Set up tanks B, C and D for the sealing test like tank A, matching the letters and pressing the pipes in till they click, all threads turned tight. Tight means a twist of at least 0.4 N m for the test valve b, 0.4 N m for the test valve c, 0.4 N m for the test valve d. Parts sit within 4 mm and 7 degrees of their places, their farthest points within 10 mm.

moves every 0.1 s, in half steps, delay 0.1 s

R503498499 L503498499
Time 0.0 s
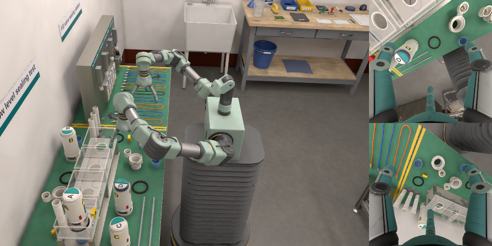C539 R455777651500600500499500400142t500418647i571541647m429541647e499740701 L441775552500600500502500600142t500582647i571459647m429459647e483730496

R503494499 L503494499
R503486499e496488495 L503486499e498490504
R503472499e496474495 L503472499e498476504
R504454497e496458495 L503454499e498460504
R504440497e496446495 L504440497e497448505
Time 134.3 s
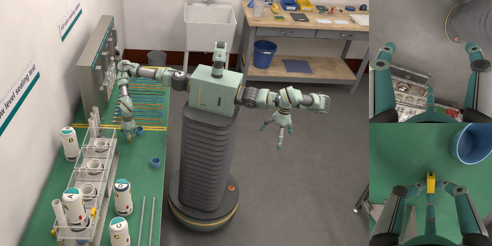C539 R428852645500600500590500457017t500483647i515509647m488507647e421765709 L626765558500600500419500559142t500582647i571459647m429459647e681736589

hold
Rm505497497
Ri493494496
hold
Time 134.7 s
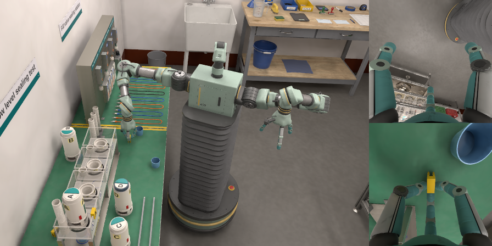C539 R428853645500600500590500457014t500485647i514509647m489507646e421765709 L626765558500600500419500559142t500582647i571459647m429459647e681736589

hold
R501484503
R502468496
R511448474499502502500
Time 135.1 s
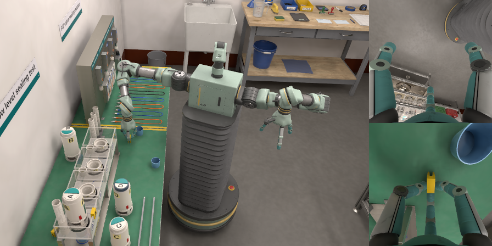C539 R428852645500600500590500457014t500485647i514509647m489507646e421765710 L626765558500600500419500559142t500582647i571459647m429459647e681736589

R520432448
R530426416
R533424393500502500500
R531426379e466482374 Le498498499
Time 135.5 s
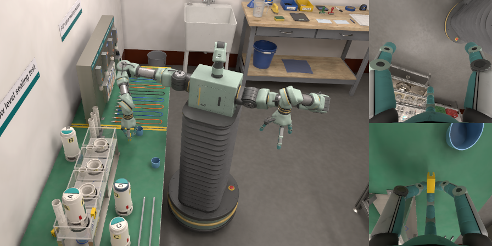C539 R430844639499600500590500456014t500485647i514509647m489507646e419765705 L626765558500600500419500559142t500582647i571459647m429459647e681736589

R525426373500504500500i494493496m505498498
R519424372500504500500
R512424373500504500500
R505422372500504500500
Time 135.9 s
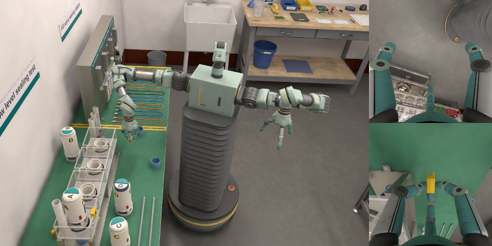C539 R434833620500600500589500455014t500485647i514508647m489507646e415762686 L626765558500600500419500559142t500582647i571459647m429459647e681736589

R497422370
R490422371
R480422373500504500500
R472422375
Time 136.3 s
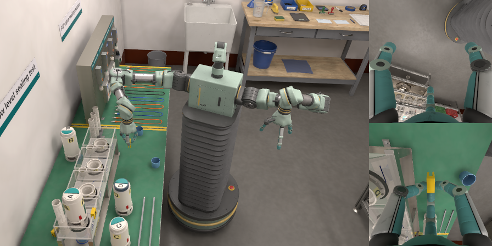C539 R434820597500600500588500453014t500485647i514508647m489507646e415754662 L626765558500600500419500559142t500582647i571459647m429459647e681736589

R464422378i493493496m503498498
R456424380497504501500
R450424384
R442426386497504501500
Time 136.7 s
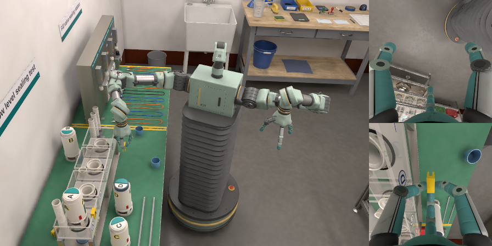C539 R430810580500600501587500451014t500485647i514508647m489507646e418750650 L626765558500600500419500559142t500582647i571459647m429459647e681736589

R437426391
R433432398
R434442410499504502500t501508496i491492495m505496497
R450470436t501509496i490491494m506496497
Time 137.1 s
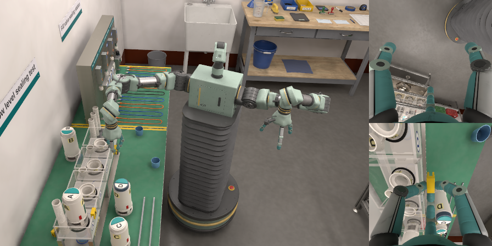C539 R419798561500600500587500450014t500485647i514508647m489507646e428745629 L626765558500600500419500559142t500582647i571459647m429459647e681736589

R467500463t501509496
R482518486i490492494
R492520498t501506497i493494496m502498499
R496512503t501506497
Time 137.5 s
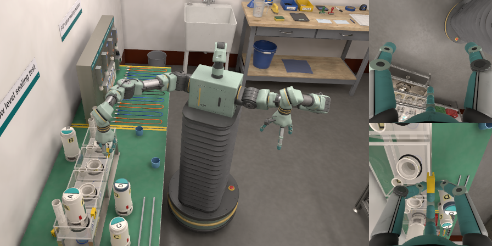C539 R414797554500600500586500449013t500485647i514508647m489507646e432745622 L626765558500600500419500559142t500582647i571459647m429459647e681736589

Ri493493496
Rt501507497
hold
hold
